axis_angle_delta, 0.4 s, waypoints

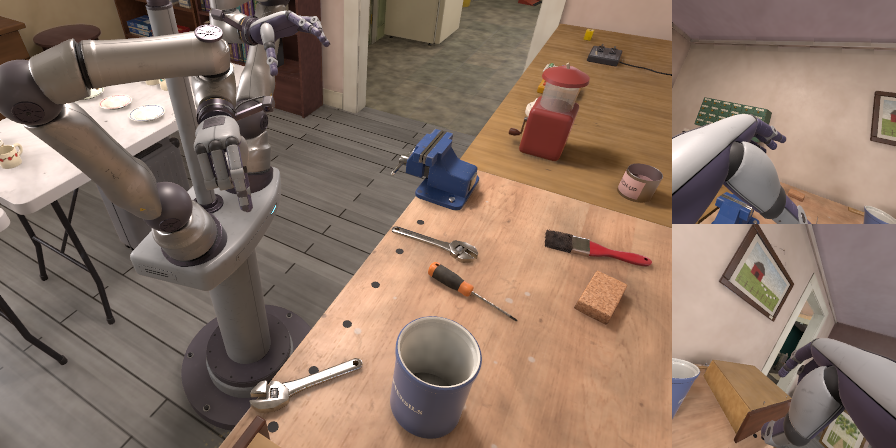R 320 -379 309, 40 -51 -76, 27 -73 63, 38, tips 17 10 137, 26 93 139, 5 36 97, -11 30 87. L 241 71 370, 65 -66 -37, -73 -41 -55, 106, tips 17 12 136, 28 -115 137, 6 -116 138, -18 -116 134. Camera 621 -857 739, -23 72 -66, 96 29 0

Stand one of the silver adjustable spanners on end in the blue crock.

right position: 3.5 -4.2 -7.9; rotation: -0.15 0.91 -0.37 25.4; gripper: 4.8; thumb: 0.0 -0.7 0.0; index: 0.1 0.6 -0.1; middle: 0.0 0.0 0.2; ring: 0.0 0.1 0.2
left position: 0.0 0.0 0.0; rotation: 0.30 0.12 -0.94 0.1
